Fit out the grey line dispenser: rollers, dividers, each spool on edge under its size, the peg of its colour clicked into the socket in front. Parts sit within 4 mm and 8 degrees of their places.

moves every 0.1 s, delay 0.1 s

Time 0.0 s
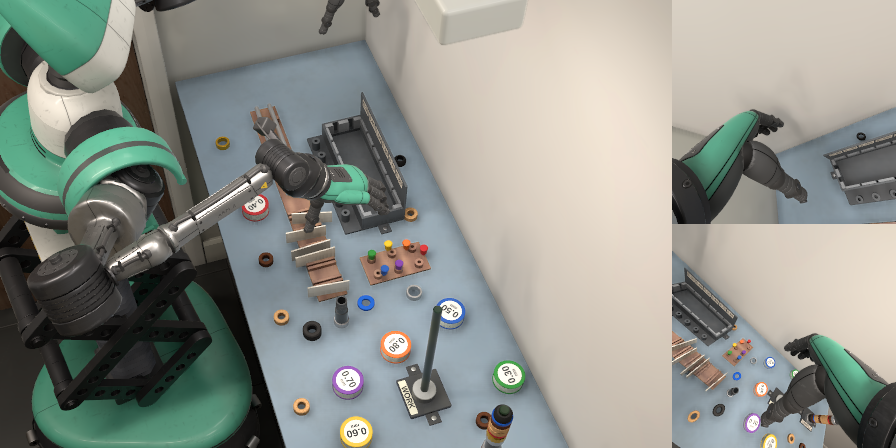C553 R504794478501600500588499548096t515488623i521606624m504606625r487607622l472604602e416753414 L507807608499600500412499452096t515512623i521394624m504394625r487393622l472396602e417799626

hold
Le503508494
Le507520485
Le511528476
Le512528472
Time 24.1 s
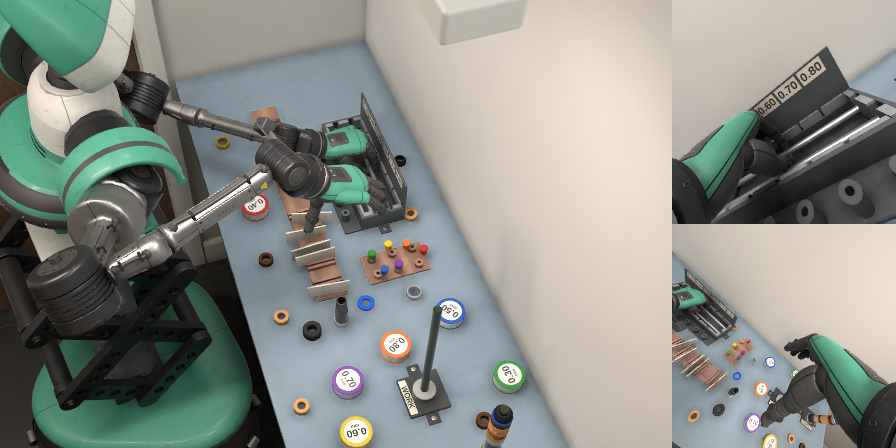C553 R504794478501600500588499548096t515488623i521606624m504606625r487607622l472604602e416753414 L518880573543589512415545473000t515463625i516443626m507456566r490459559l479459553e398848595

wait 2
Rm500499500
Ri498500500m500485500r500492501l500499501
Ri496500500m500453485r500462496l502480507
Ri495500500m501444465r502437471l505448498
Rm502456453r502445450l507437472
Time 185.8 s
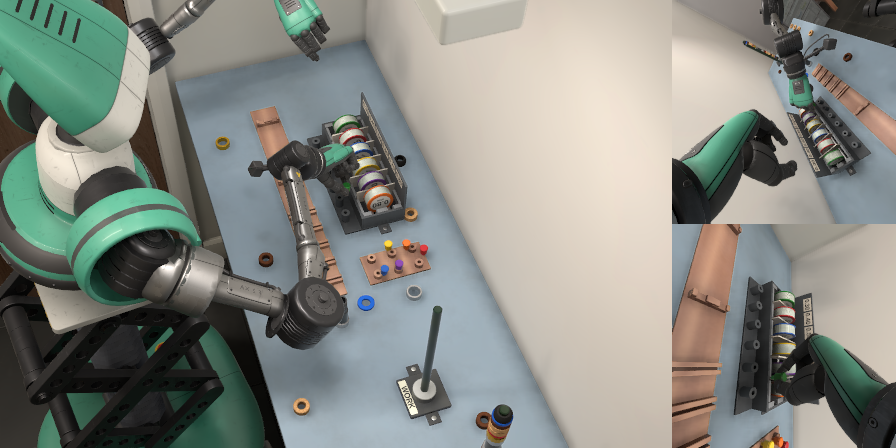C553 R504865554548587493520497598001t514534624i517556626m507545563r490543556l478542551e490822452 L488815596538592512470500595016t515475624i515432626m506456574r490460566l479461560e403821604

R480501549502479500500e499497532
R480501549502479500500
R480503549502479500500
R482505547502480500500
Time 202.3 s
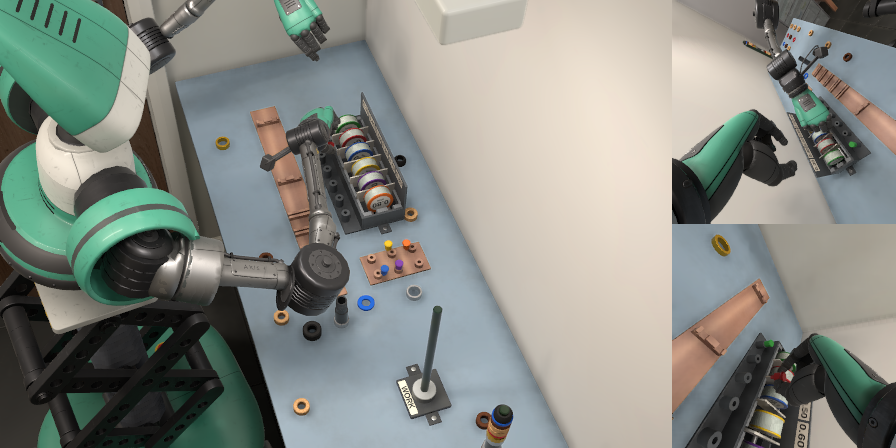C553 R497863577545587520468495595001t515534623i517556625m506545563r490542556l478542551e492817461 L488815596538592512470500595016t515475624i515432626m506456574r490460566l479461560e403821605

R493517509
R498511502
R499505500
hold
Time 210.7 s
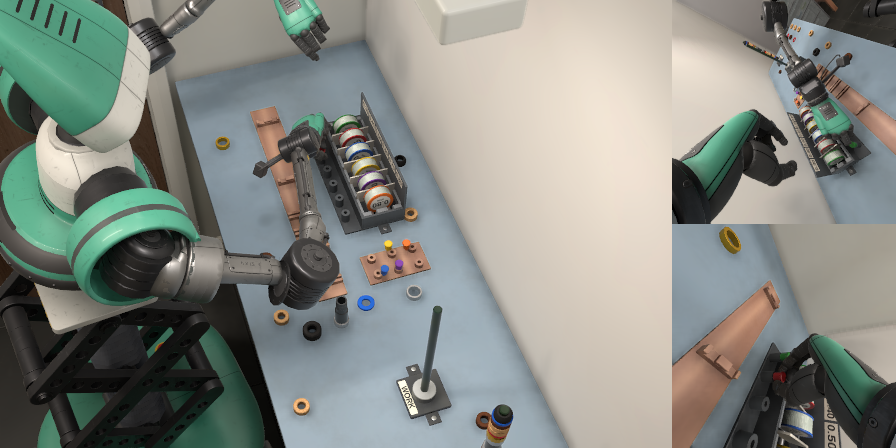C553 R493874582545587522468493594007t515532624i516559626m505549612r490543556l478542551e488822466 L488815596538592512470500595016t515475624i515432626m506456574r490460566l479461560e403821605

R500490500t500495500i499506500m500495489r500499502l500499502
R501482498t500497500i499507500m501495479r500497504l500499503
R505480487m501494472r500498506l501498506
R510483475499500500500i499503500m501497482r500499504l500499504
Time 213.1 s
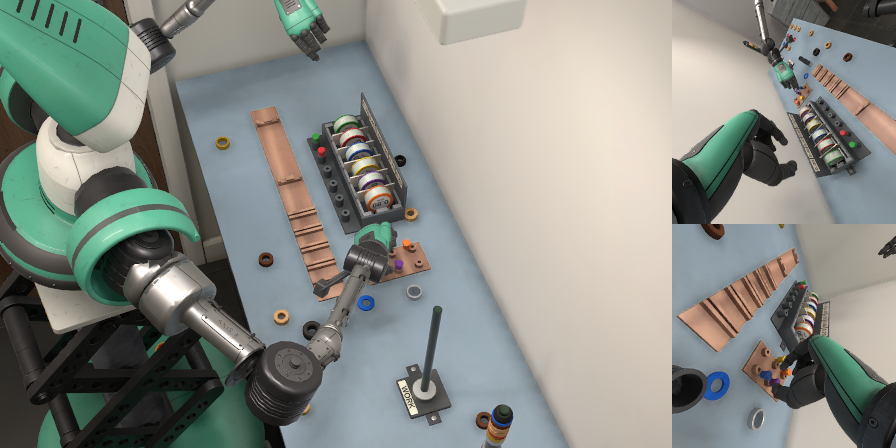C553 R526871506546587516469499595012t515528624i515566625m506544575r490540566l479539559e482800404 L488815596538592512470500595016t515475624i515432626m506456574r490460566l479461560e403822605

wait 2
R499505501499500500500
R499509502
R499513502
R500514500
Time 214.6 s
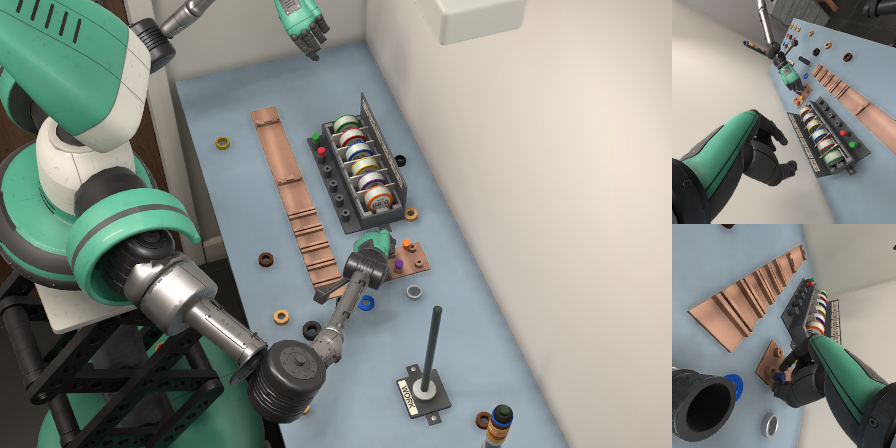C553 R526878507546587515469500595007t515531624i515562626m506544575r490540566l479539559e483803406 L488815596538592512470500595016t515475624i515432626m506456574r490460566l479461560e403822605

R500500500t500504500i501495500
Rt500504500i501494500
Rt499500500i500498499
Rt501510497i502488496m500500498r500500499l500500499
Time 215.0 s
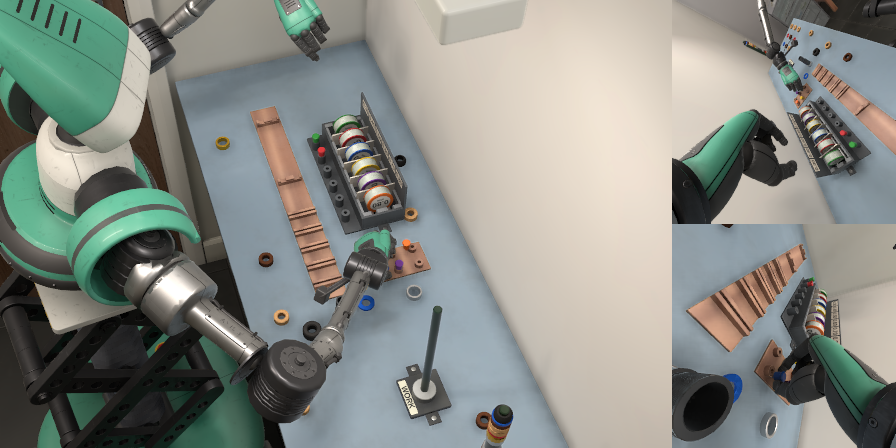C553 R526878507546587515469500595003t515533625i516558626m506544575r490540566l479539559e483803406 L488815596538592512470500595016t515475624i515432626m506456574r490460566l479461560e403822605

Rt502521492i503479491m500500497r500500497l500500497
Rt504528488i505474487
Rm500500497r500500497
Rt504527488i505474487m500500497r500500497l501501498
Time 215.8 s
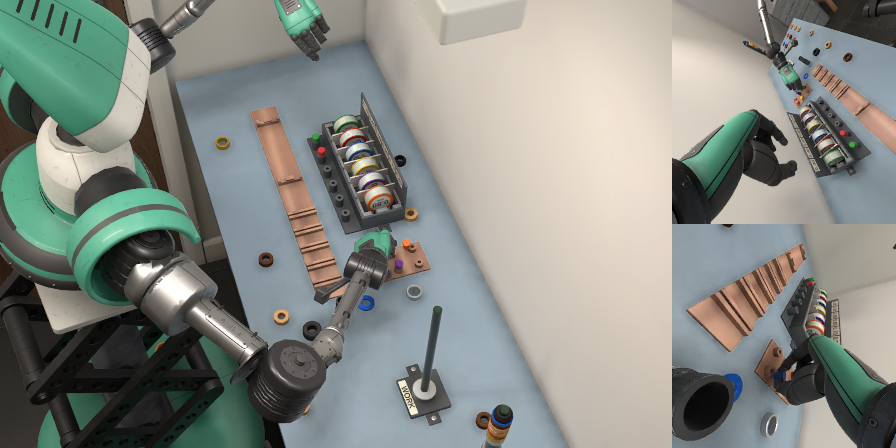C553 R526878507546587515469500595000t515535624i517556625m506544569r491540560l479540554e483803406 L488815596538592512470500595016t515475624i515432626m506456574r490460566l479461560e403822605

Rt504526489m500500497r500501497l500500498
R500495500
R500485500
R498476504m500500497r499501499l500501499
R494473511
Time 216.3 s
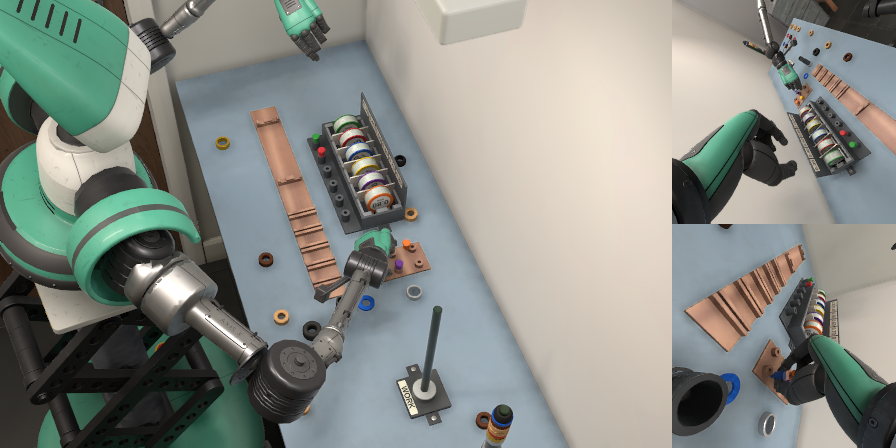C553 R526876507546587515469500595000t515535624i517556625m506544565r491541557l479540552e483802406 L488815596538592512470500595016t515475624i515432626m506456574r490460566l479461560e403822605

R489478525
R482488539501500500500t505526489m500501499r500501499l500501499
R478496549
R477499552502500500500e516515535
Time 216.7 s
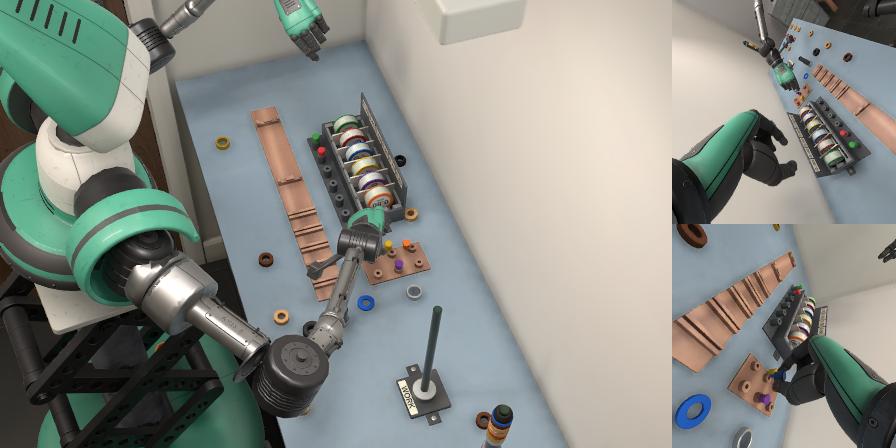C553 R521867518546587516469499595000t515535624i517556625m506545563r490542556l478542551e487804412 L488815596538592512470500595016t515475624i515432626m506456574r490460566l479461560e403822605

R477499552e515515538
R476500551502499500500
R476500551
R476499552502500500500
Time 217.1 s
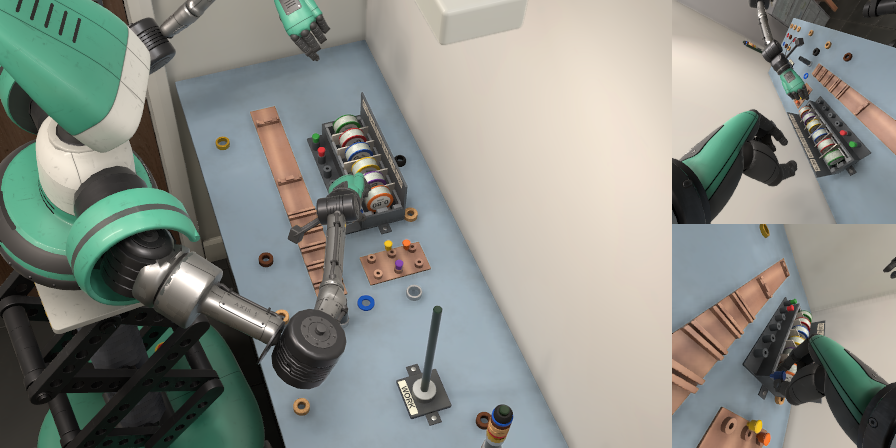C553 R512867537546587518469497595001t515535624i517556625m506545562r490542556l478542551e491808424 L488815596538592512470500595016t515475624i515432626m506456574r490460566l479461560e403821604

R476498552502500500500
R476499551
R478500548502499500500
R480502543e497509540
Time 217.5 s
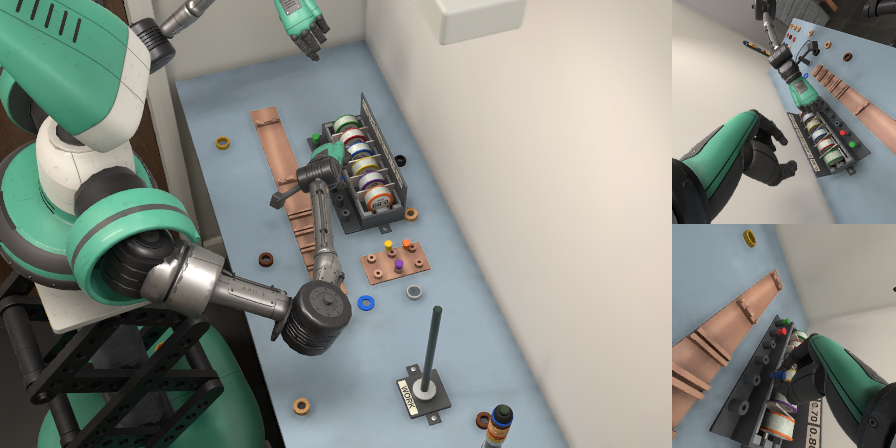C553 R503867558546587519468496595001t515535624i517556625m506545562r490542556l478542551e493816443 L488815596538592512470500595016t515475624i515432626m506456574r490460566l479461560e403821604

R486505531
R492509517
R497510506
R499506502
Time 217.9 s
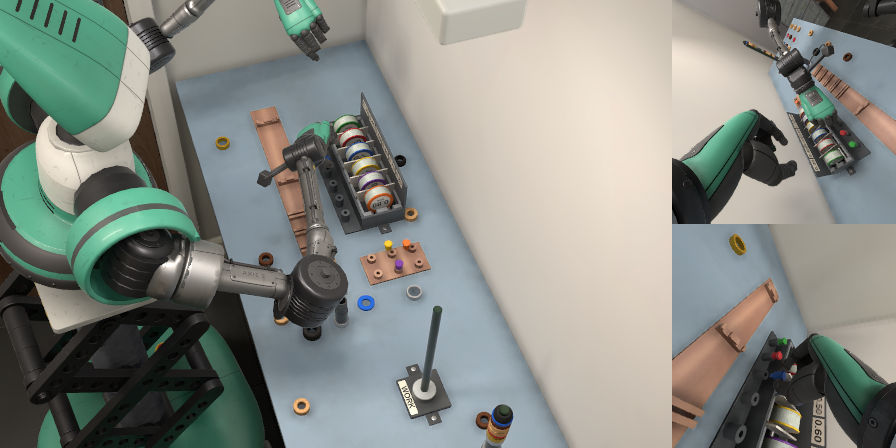C553 R496870571545587520468495595001t515535624i517556625m506545562r490542556l478542551e491819456 L488815596538592512470500595016t515475624i515432626m506456574r490460566l479461560e403821604

R500502500
hold
Rt505527489i504475488r500501500
hold
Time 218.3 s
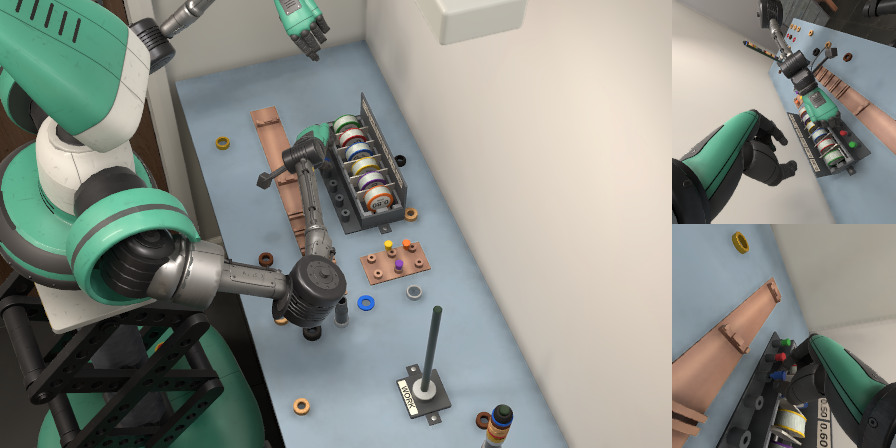C553 R496871571545587521468494595001t515535624i517556625m506545562r490542556l478542551e491820456 L488815596538592512470500595016t515475624i515432626m506456574r490460566l479461560e403821604

hold
R500500500500501498500
R501500500500501496500
R500502500
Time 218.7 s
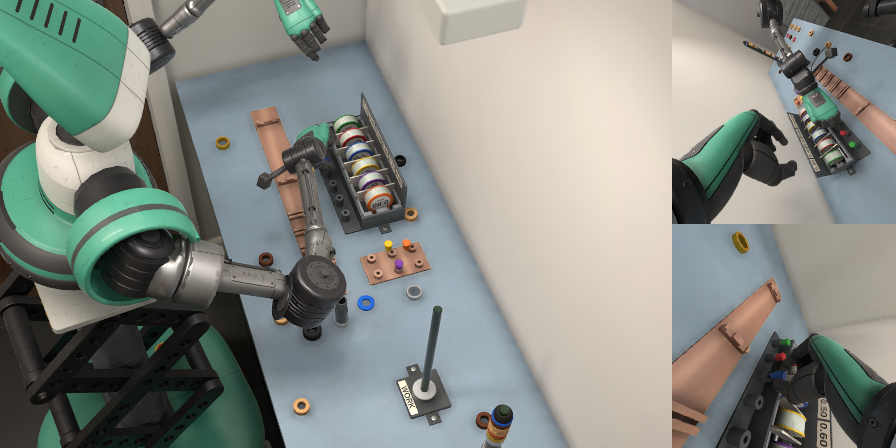C553 R497871571546586521468495595000t516535624i517556625m506545562r490543556l478542551e491820456 L488815596538592512470500595016t515475624i515432626m506456574r490460566l479461560e403821604

R500505500
R500507499
R500507499
R500507498
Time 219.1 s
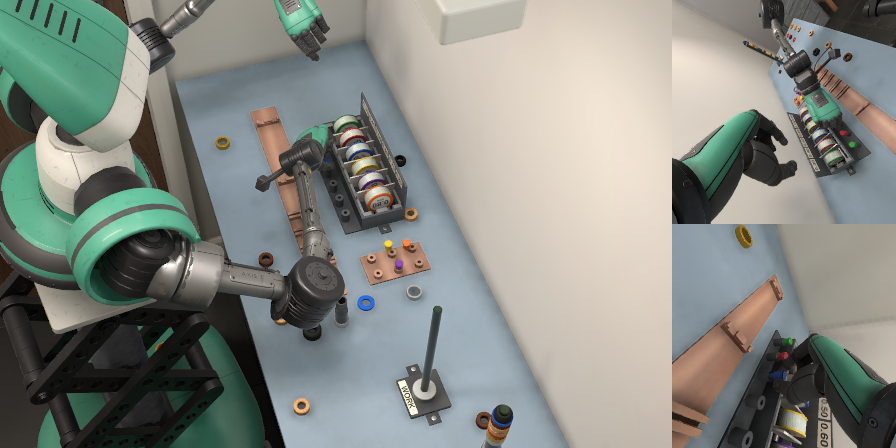C553 R497873572549585521468495595000t515536624i516557625m506545562r490543556l478542551e490821456 L488815596538592512470500595016t515475624i515432626m506456574r490460566l479461560e403821604

hold
hold
hold
R500508498
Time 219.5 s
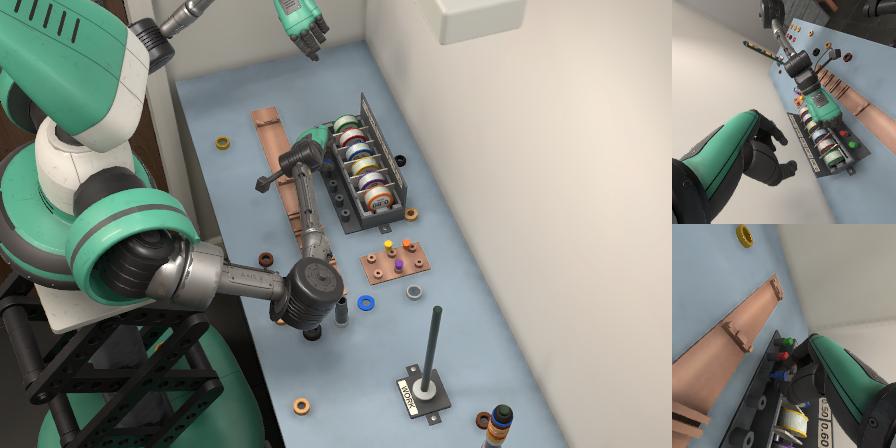C553 R497873572549585521468495595000t514536624i516557625m506545562r490543556l478542551e490821456 L488815596538592512470500595016t515475624i515432626m506456574r490460566l479461560e403821604

R500511498
Rt507526489
hold
hold
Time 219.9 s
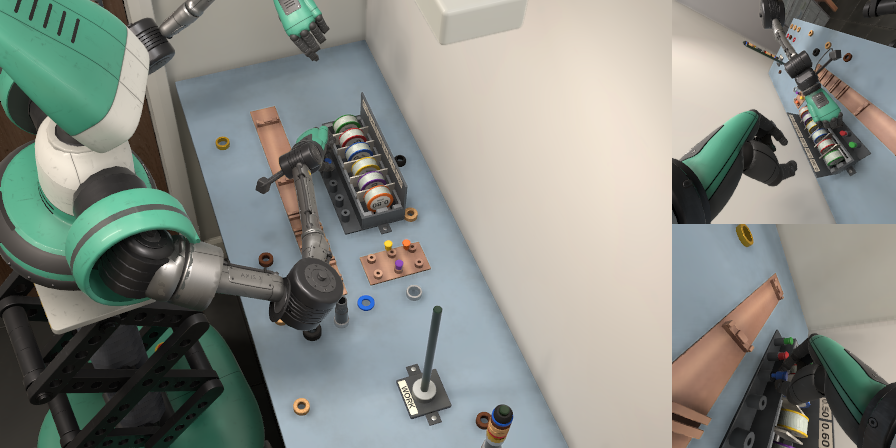C553 R497873572549584521468494595000t513536623i516557625m506545562r490543556l478542551e490822456 L488815596538592512470500595016t515475624i515432626m506456574r490460566l479461560e403821604

Rt509526489m499500505
hold
Rm500500506
Rm500500506
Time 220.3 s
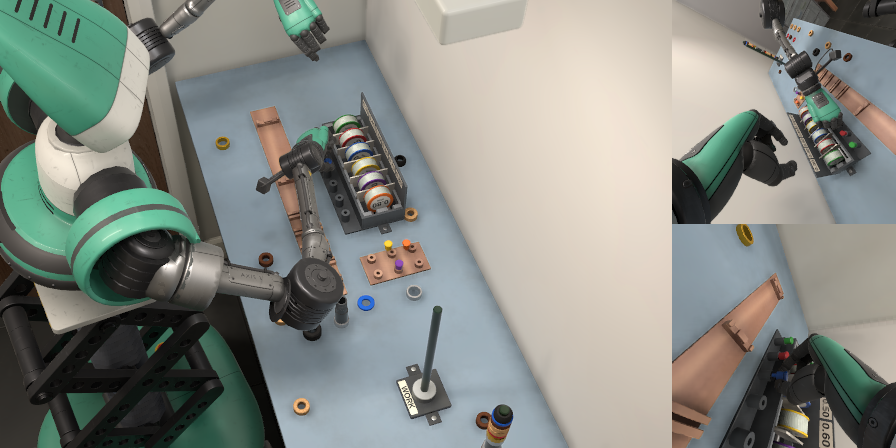C553 R497873572549584521468494595000t513536623i516557625m506545566r490543556l478542551e490822456 L488815596538592512470500595016t515475624i515432626m506456574r490460566l479461560e403821604

Rm500501506
Rm499501506
Rm499501506
Rm500502506
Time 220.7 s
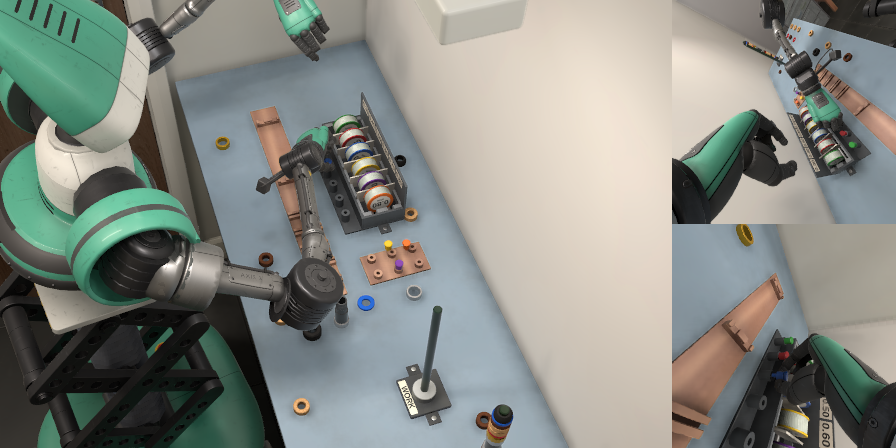C553 R497873572549584521468494595000t513536623i516557625m506546573r490543556l478542551e490822456 L488815596538592512470500595016t515475624i515432626m506456574r490460566l479461560e403821604

Rm500502506
Rm500503506
Rm500503506
Rm500503506
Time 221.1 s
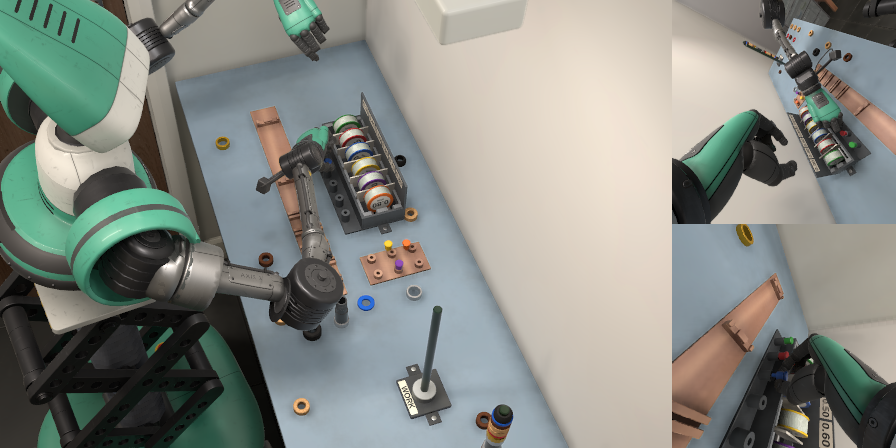C553 R497873572549584521468494595001t513536623i516557625m505547580r490543556l478542551e490822456 L488815596538592512470500595016t515475624i515432626m506456574r490460566l479461560e403821604

Rm500504506
Rm500495500
Rm500500504
Rm500505506
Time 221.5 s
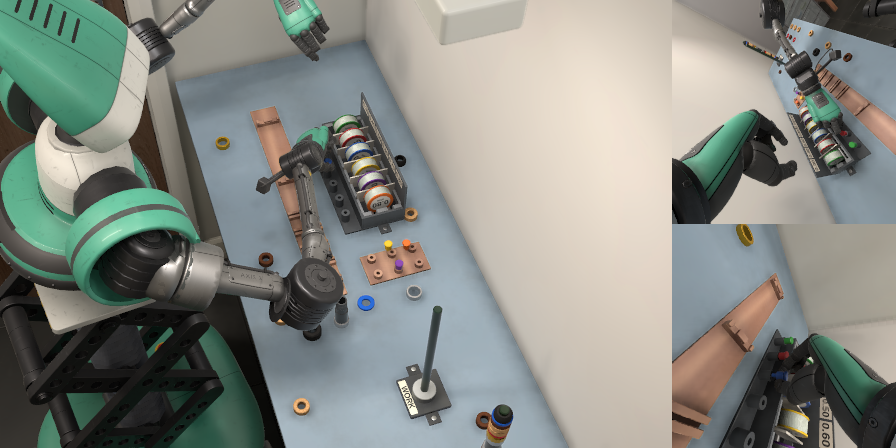C553 R497873572549584521468494595002t513536623i516557625m505548586r490543556l478542551e490822456 L488815596538592512470500595016t515475624i515432626m506456574r490460566l479461560e403821604

Rm500504506
Rm500505506
Rm500504506
Rm500504505
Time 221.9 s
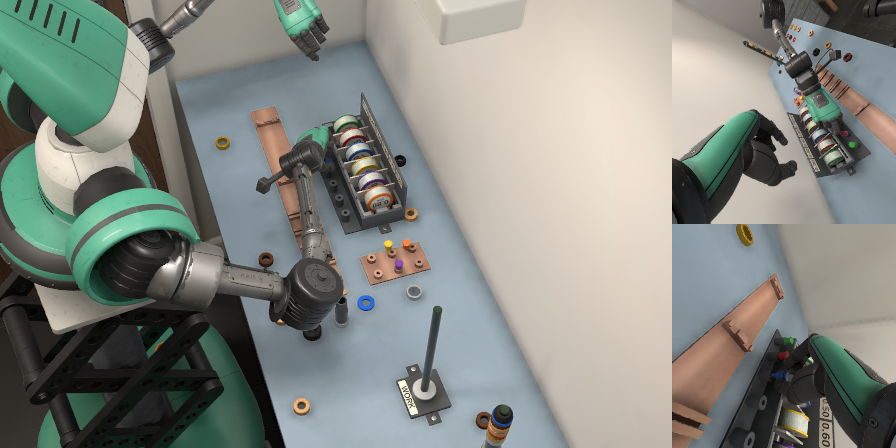C553 R497873572549584521468494595004t513536623i516557625m505553594r490543556l478542551e490822456 L488815596538592512470500595016t515475624i515432626m506456574r490460566l479461560e403821604

Rm500503505
hold
hold
Rm500495501
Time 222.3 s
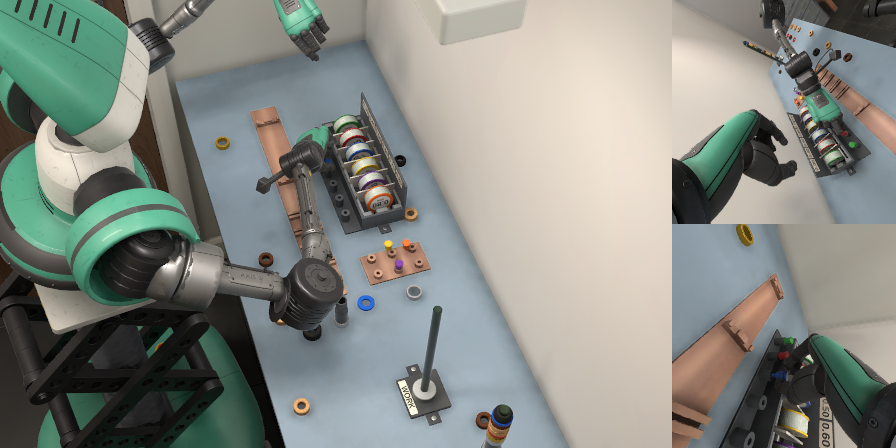C553 R497873572549584521468494595006t513536623i516557625m505557600r490543556l478542551e490822456 L488815596538592512470500595016t515475624i515432626m506456574r490460566l479461560e403821604

hold
Rm500495501
Rm500495501
Rm500496502
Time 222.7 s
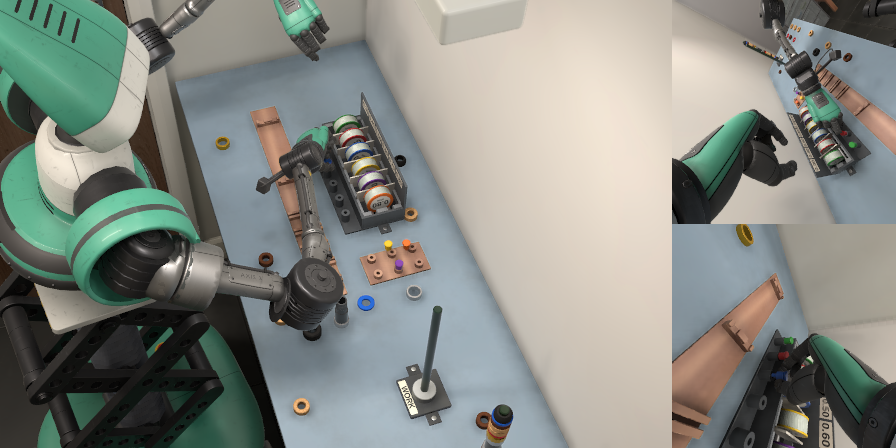C553 R497873572549584521468494595003t513536624i516557625m505552602r490543556l478542551e490822456 L488815596538592512470500595016t515475624i515432626m506456574r490460566l479461560e403821604

Rm500498502
Rm500500503
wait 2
Rm500500503
hold
Rm500500503
Rm500500503
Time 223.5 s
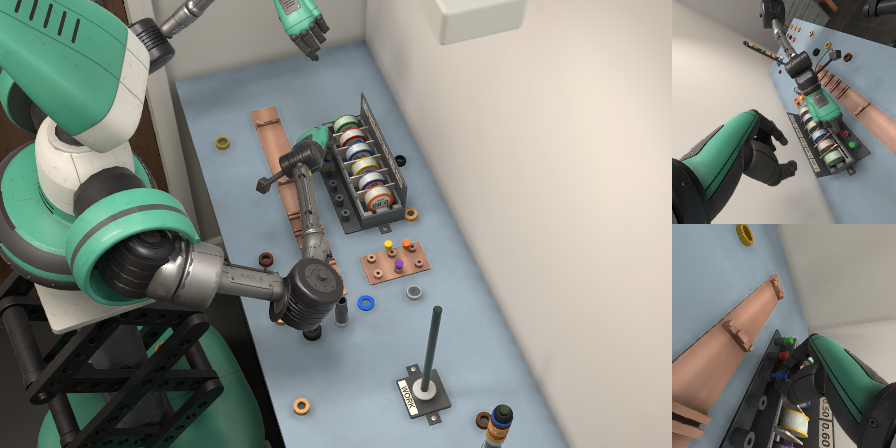C553 R497873572549584521468494595002t513536623i516557625m505550608r490543556l478542551e490822456 L488815596538592512470500595016t515475624i515432626m506456574r490460566l479461560e403821604

hold
Rm500500503
Rm500501503
hold
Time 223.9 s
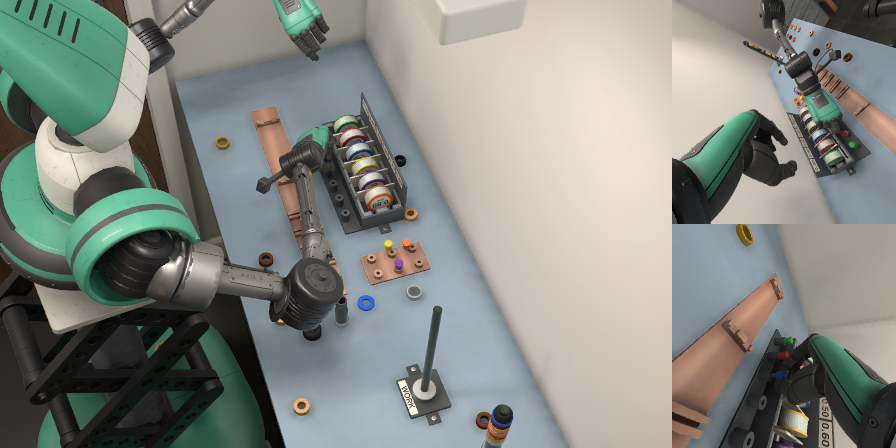C553 R497873572549584521468494595002t514536624i516557625m505549609r490543556l478542551e490822456 L488815596538592512470500595016t515475624i515432626m506456574r490460566l479461560e403821604

hold
Rm499505505
Rm499507505
Rm499509506
hold
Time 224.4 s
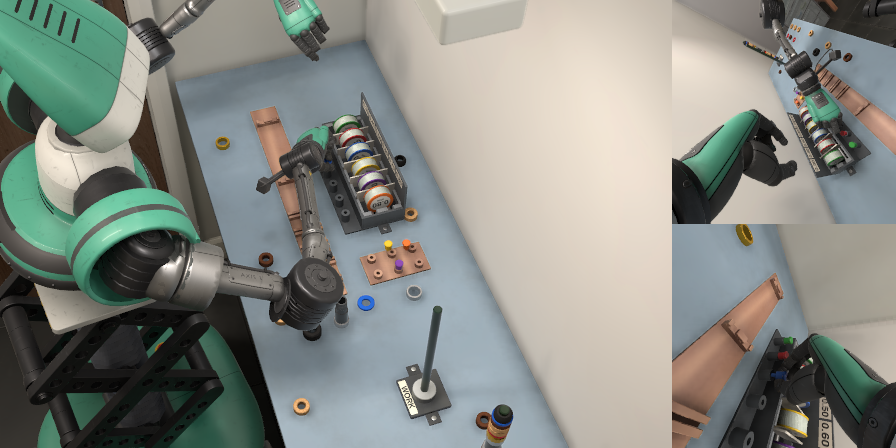C553 R497873572549584521468494595003t514536624i516557625m504551610r490543556l478542551e490822456 L488815596538592512470500595016t515475624i515432626m506456574r490460566l479461560e403821604

Rm500507505
Rm501504504
hold
hold
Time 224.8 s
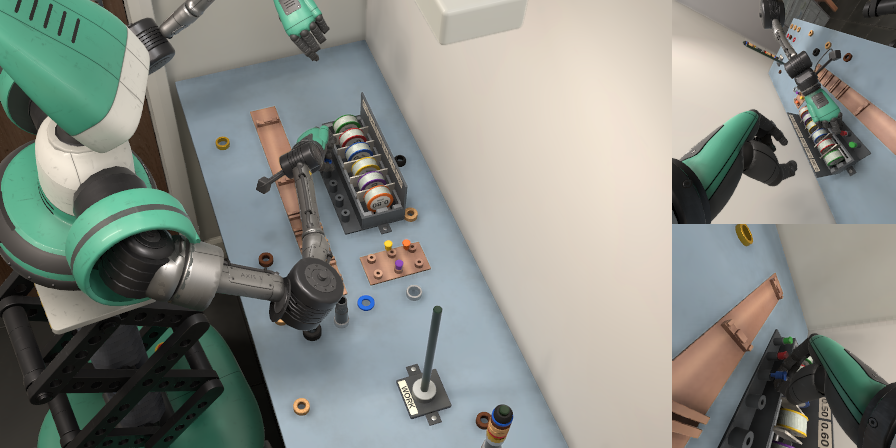C553 R497873572549584521468494595005t515536624i516557625m505555611r490543556l478542551e490822456 L488815596538592512470500595016t515475624i515432626m506456574r490460566l479461560e403821604

hold
R498511496
R497512495
R497514495
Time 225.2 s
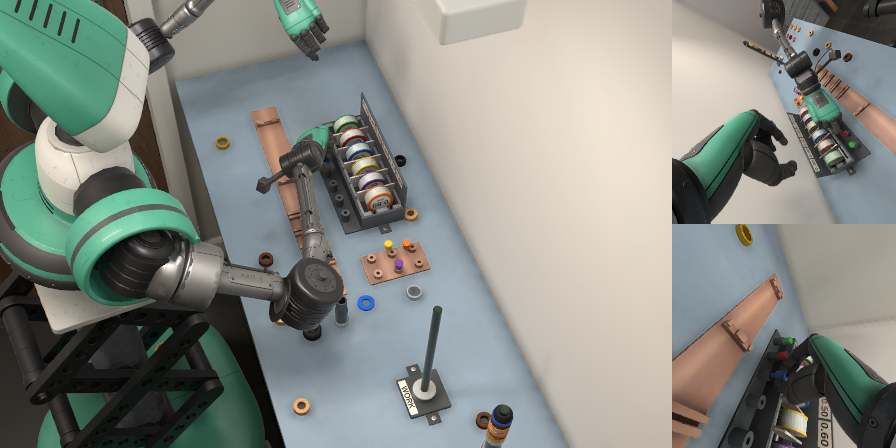C553 R497873572549584522468494595005t515536624i516557625m505555611r490543556l478542551e490822456 L488815596538592512470500595016t515475624i515432626m506456574r490460566l479461560e403821604

R498517495
R498521495
R498523495m500498502
R497523495m500494501
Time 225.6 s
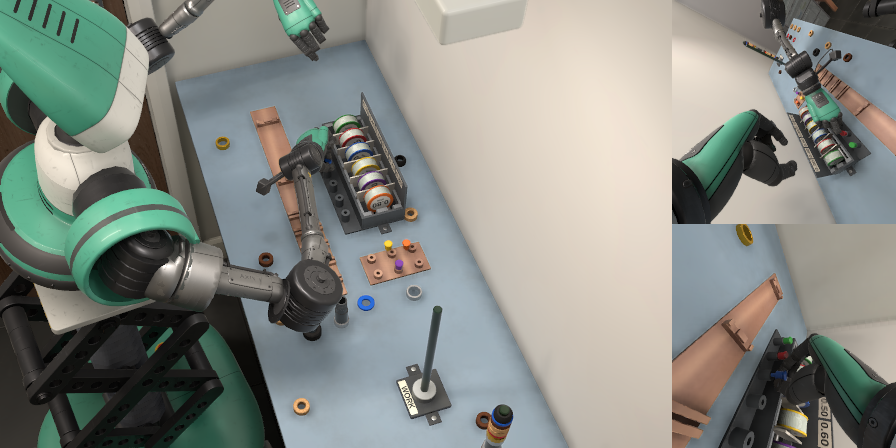C553 R497873572550584523468493595005t515536624i516557625m505555610r490543556l478542551e490822456 L488815596538592512470500595016t515475624i515432626m506456574r490460566l479461560e403821604

Rm500494501
Rm500494500
Rm500495501
R497522494
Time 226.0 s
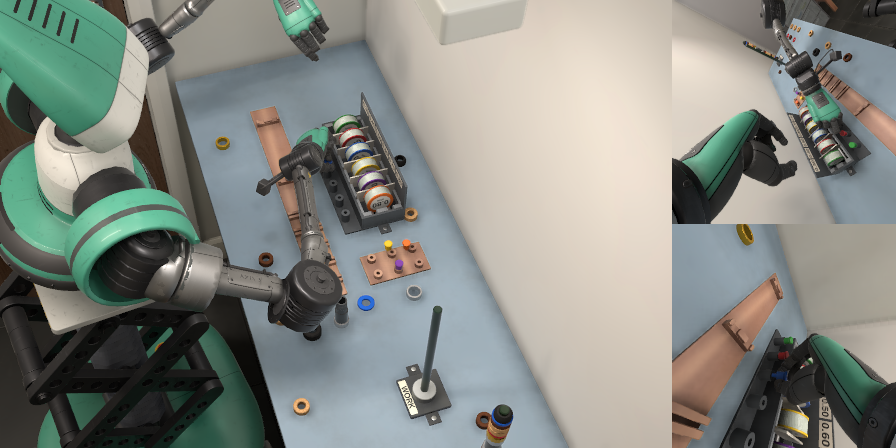C553 R497874572550584523468493595001t513536624i516557625m505548607r490543556l478542551e489822456 L488815596538592512470500595016t515475624i515432626m506456574r490460566l479461560e403821604

R497522494m500501503
R497522494
R496524493
R496525493
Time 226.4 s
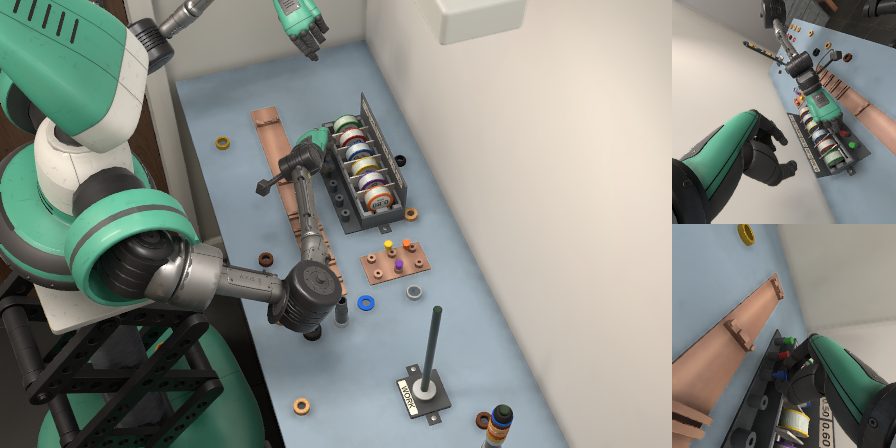C553 R497874571550584523468493595000t513536623i516557625m505547605r490543556l478542551e489823455 L488815596538592512470500595016t515475624i515432626m506456574r490460566l479461560e403821604

R497526494
hold
R498526494
hold
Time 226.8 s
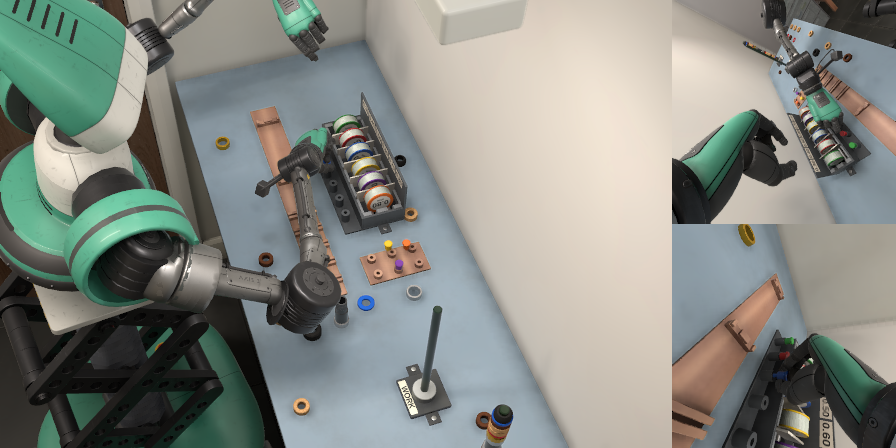C553 R497874571550583523468493594000t513536623i516557625m505546604r490543556l478542551e489823455 L488814595538592512470500595016t515475624i515432626m506456574r490460566l479461560e403821604

hold
R497529493
R497531493
hold
Rm500505506
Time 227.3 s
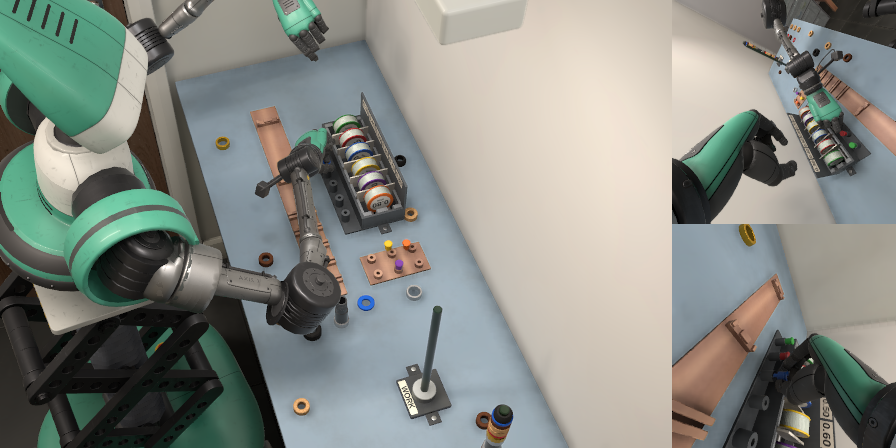C553 R496874571550583523468493594000t512536623i516556625m505546602r490543556l478542551e489823455 L488814595538592512470500595016t515475624i515432626m506456574r490460566l479461560e403821604

Rm499507507
Rm500507507
Rm500507507
R498525493m499507507
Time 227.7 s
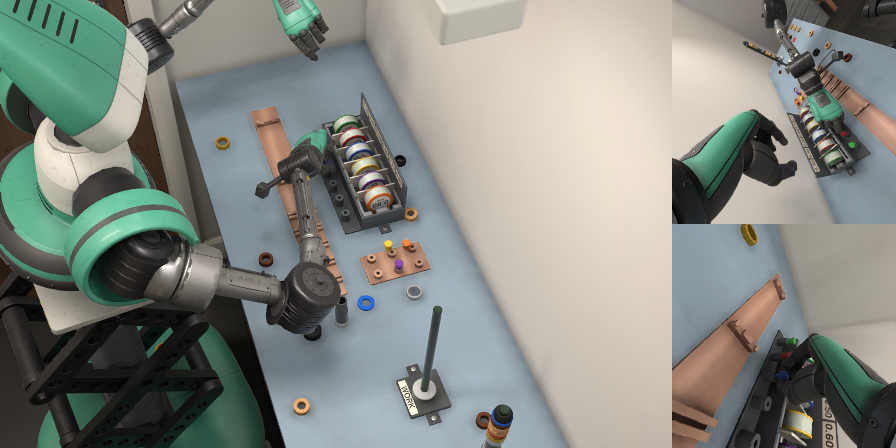C553 R496875571550583523468493594000t511537623i517554625m505546597r490543556l478542551e489823455 L488815596538592512470500595016t515475624i515432626m506456574r490460566l479461560e403821604

R499522494m499507507
R499518495i504482492m499507506
R499515496
R500510497m500500503
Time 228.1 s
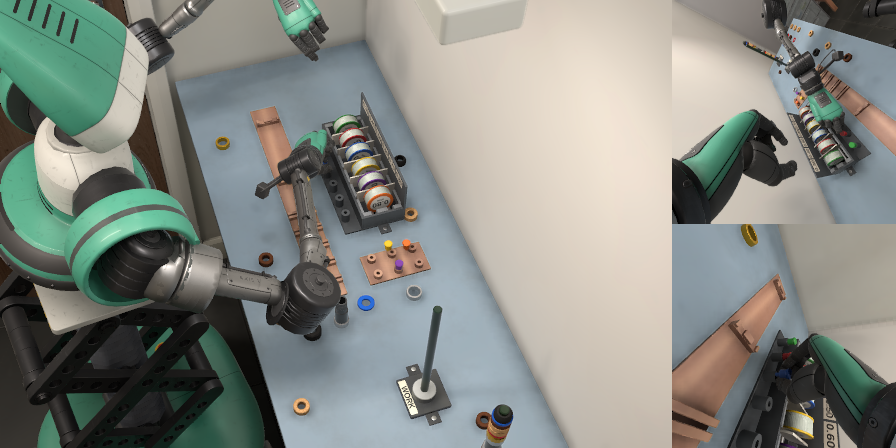C553 R496875571549584523468493595000t513540622i516555625m505550596r490543556l478542551e489823455 L488815596538592512470500595016t515475624i515432626m506456574r490460566l479461560e403821604

R501504499m500497502
R501499501m500496501
R501496501m500499503
R500495501
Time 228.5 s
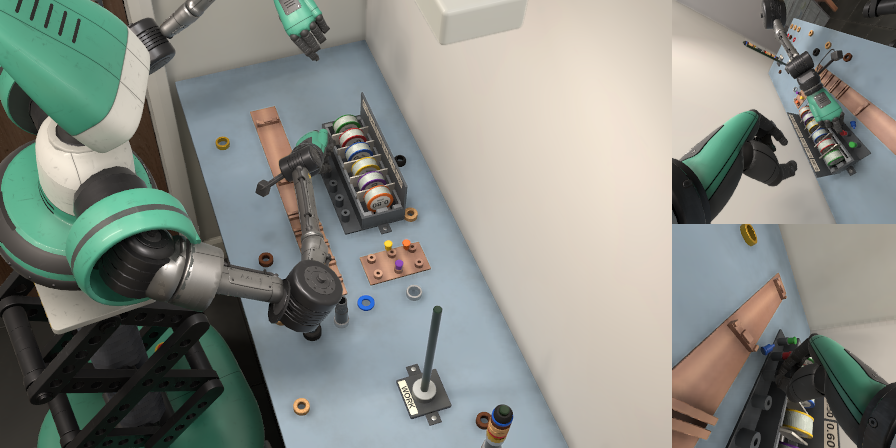C553 R497875571549585521468495595000t516542622i516554625m505549600r490543556l478542551e489822456 L488815596538592512470500595016t515475624i515432626m506456574r490460566l479461560e403821605

Rt504521490m500501504
R498496500
hold
hold
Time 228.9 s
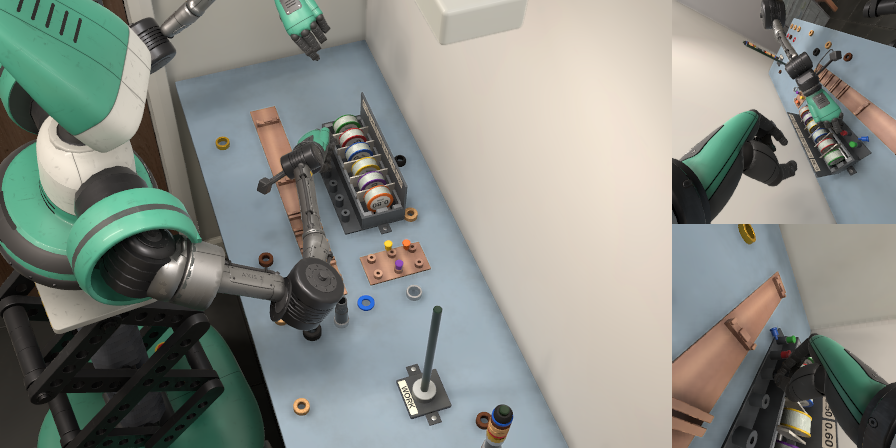C553 R497874571549585520469496595000t517543622i516554625m505549604r490543556l478542551e490822456 L488815596538592512470500595016t515475624i515432626m506456574r490460566l479461560e403821605

hold
hold
hold
R497498500t503516493i503485494m500501503
R497499500t501506498i501494498m500500501
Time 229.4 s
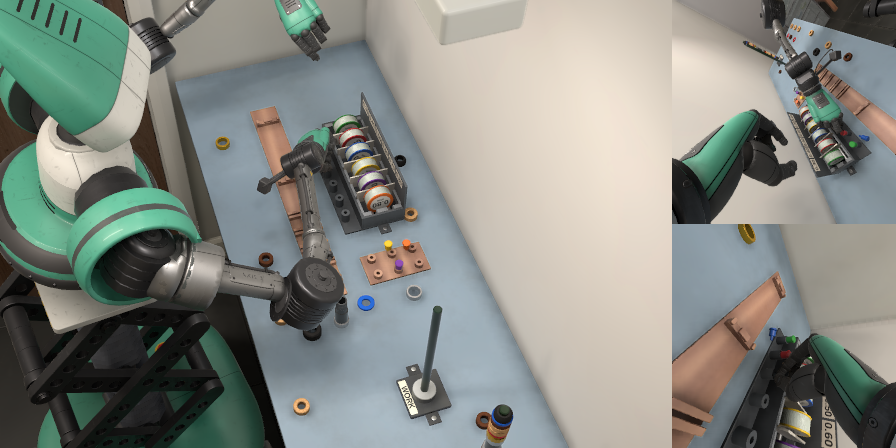C553 R497874571549585520469496595000t517543622i517554625m505550605r490543556l478542551e490822456 L488815596538592512470500595016t515475624i515432626m506456574r490460566l479461560e403821604

Rt500499500i500501500m500500499
Rt499492501i499506500m500497489r500499502l500499501
R500499500t498487501i498510500m501493482r500498506l501498505
R500497500i498510501m501494478r500499505l500498504
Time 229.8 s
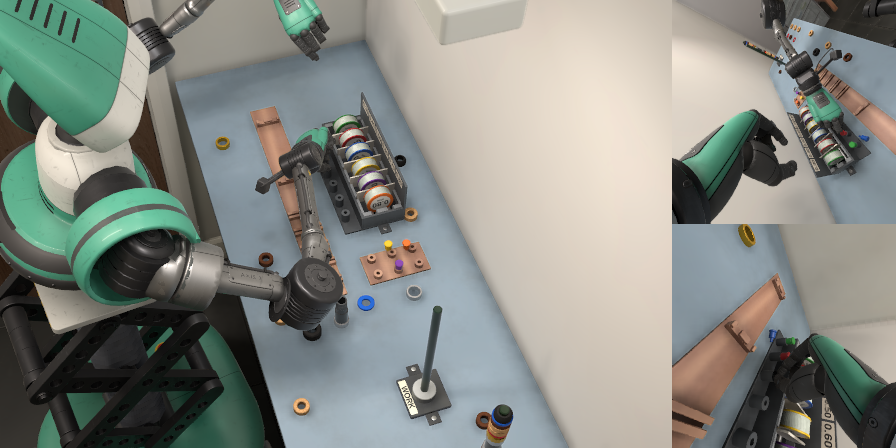C553 R497874571549585520468495595000t517539622i517556625m505548600r490542557l478541551e489822456 L488815596538592512470500595016t515475624i515432626m506456574r490460566l479461560e403821604

R500490500t499492501m501498485r500499503l501498504
R500481500t499496501m500499491r500500502l500499504e505490500
R498471503500504499500i500502500m500499497e505489504
R495466507500508498500m500501495r500500502e503492510
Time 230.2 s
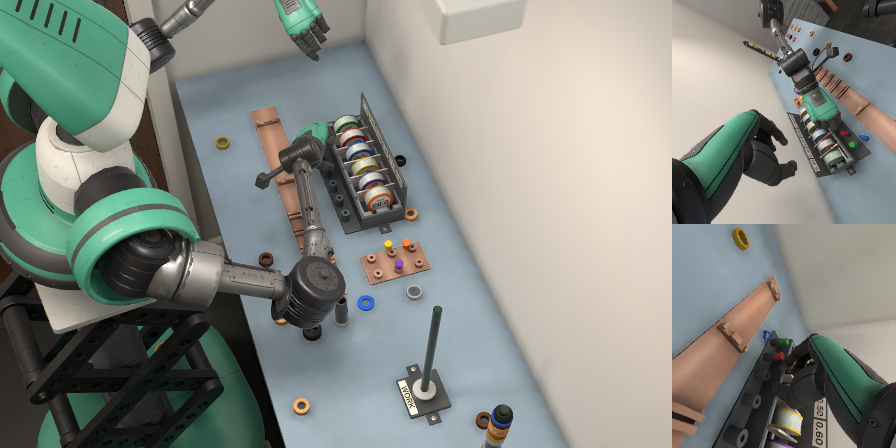C553 R497869572549585520469495595010t515529624i515564626m506544581r490541562l479539557e490820456 L488815596538592512470500595016t515475624i515432626m506456574r490460566l479461560e403821604

R490469512501512496500m500501495r500500502l500500502e498500519
R489475515501516495500m500500496e494504526
R487485516501518495500r500500502e490507531
R487491516501518495500m500499499
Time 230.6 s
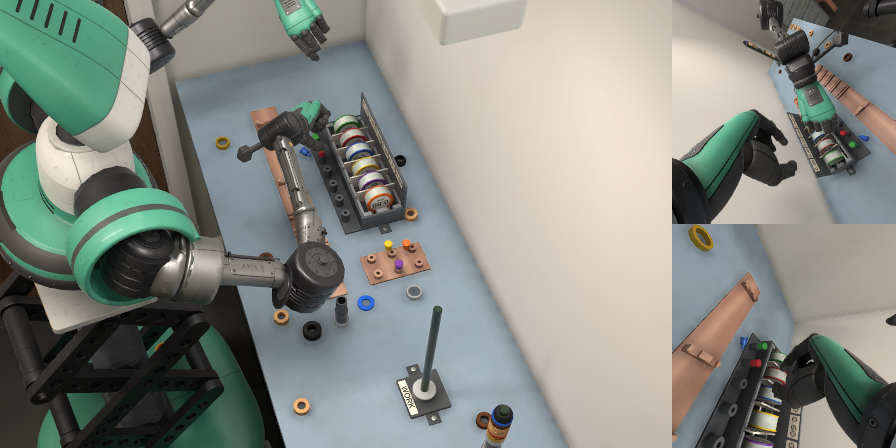C553 R493857576556582512486495599011t515529624i515565625m506545576r490541564l478539559e490819463 L488815596538592512470500595016t515475624i515432626m506456574r490460566l479461560e403821604

R488497516501518495500m500499499
R488500516502518494500r500499501
R488505516502518494500t500501500
R487509516501518494500
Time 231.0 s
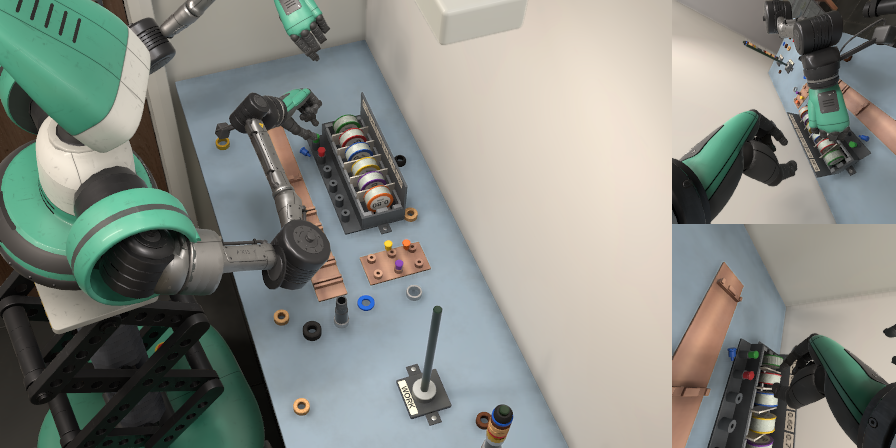C553 R488857583563577497514493599011t515529624i515565625m506544575r490540566l478539560e482823480 L488815596538592512470500595016t515475624i515432626m506456574r490460566l479461560e403821604

R488519516501518495500e475501537
R488528516501517495500e472502535
R492534513501514496500e472506527
R493535508501509497500e474509519
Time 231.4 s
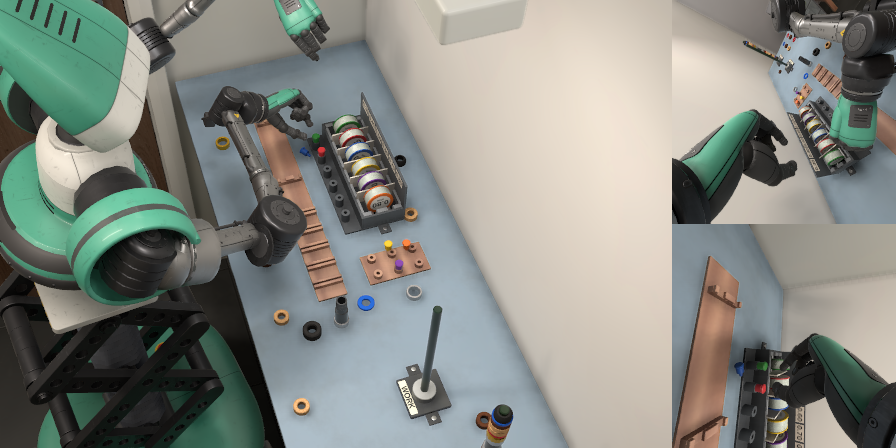C553 R484866588565573482536490593010t515530624i515565625m506544575r490540566l478539560e470825493 L488815596538592512470500595016t515475624i515432626m506456574r490460566l479461560e403822605

R497528504501505498500
R498519502
R499510500
R500505500
